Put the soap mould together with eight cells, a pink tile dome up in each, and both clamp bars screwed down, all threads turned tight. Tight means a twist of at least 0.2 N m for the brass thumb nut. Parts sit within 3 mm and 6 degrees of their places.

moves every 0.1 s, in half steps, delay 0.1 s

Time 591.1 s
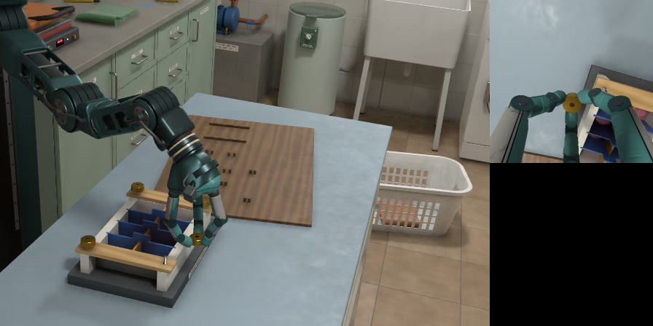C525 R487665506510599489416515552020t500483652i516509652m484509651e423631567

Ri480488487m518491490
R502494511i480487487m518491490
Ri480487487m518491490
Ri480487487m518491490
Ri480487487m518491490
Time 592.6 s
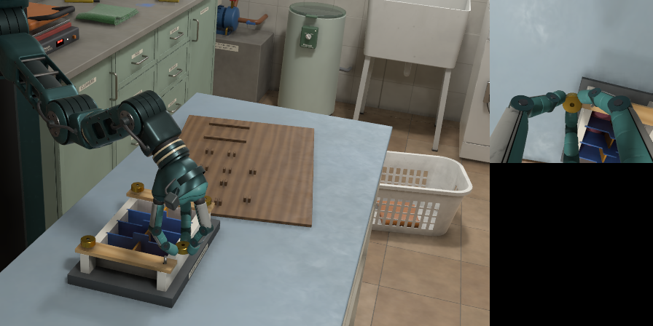C525 R482665507510599488417515554020t500483652i516509652m484509651e421640568

R465532527i480487487m518491490
R484534513i480487487m518491490
R495524504i480487487m518491490
Ri480487487m518491490
Ri480487487m518491490
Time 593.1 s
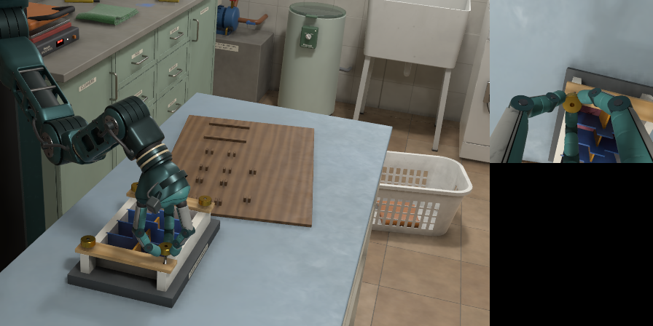C525 R476671512509599490417514554020t500483652i516509652m484509651e418649571

Ri480487487m518491490
Ri480487487m518491490
Ri480487487m518491490
Ri480487487m518491490
R500502500i480487487m518491490
R500506500499500502500i480487487m518492490
R500508500i480487487m518492490
R500508500i480487487m518492490
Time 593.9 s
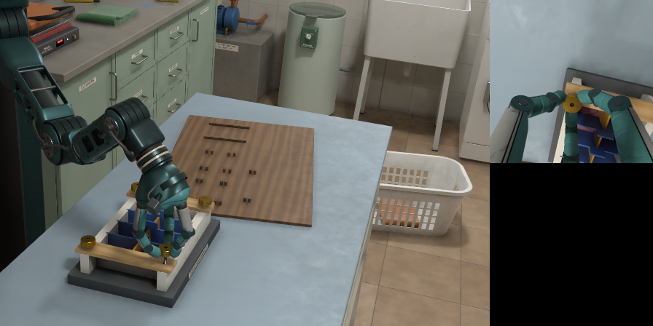C525 R476672511509599490417513554020t500483652i516509652m484509651e418649571

R497508501i480487487m518492490
R497508501i480487487m518492490
Ri480487487m518491490
R501502498i480487487m518491490
Ri480487487m518491490
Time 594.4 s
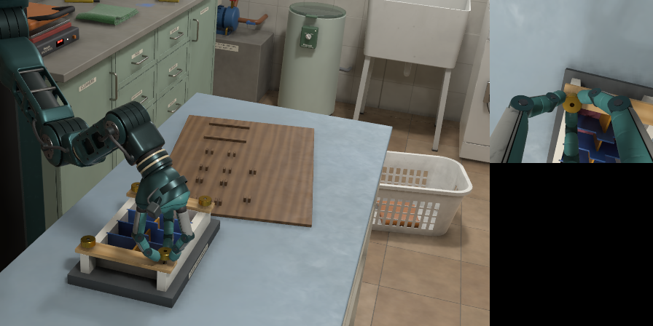C525 R475673512508599489417513554020t500483652i516509652m484509651e418650571

Rt501514493i480487487m518491490
R500500500t501514493i480487487m518492490
R500504500t501514493i480487487m518491490
R500508500i480487487m519491490
R500510500i480487487m519491490
Ri480487487m519491490
